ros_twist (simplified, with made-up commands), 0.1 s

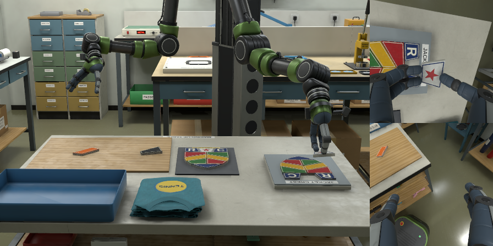R 543 -150 998, 54 36 -76, 52 -85 -2, 126, tips 0 -75 146, 12 74 147, -12 74 147. L 153 859 960, 1 18 -98, 49 85 16, 30, tips 0 23 128, 12 -24 131, -12 -24 131. Base. Camera 1124 1880 1435, -44 -85 -27, -89 46 0

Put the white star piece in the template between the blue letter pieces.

right_twist: {linear: {x: 0.000, y: 0.000, z: 0.000}, angular: {x: 0.00, y: 0.00, z: 0.00}}
right_gripper: {position: 0.126}
right_thumb: {thumb_x: 0.000, thumb_y: 0.000, thumb_z: 0.000}
right_index: {index_x: 0.000, index_y: 0.000, index_z: 0.000}
right_middle: {middle_x: 0.000, middle_y: 0.000, middle_z: 0.000}
left_twist: {linear: {x: 0.005, y: -0.139, z: -0.079}, angular: {x: -0.48, y: 0.05, z: 0.00}}
left_gripper: {position: 0.015}
left_thumb: {thumb_x: 0.000, thumb_y: 0.000, thumb_z: 0.000}
left_index: {index_x: 0.000, index_y: 0.000, index_z: 0.000}
left_middle: {middle_x: 0.000, middle_y: 0.000, middle_z: 0.000}
cmd_vel: {linear: {x: 0.000, y: 0.000}, angular: {z: 0.00}}
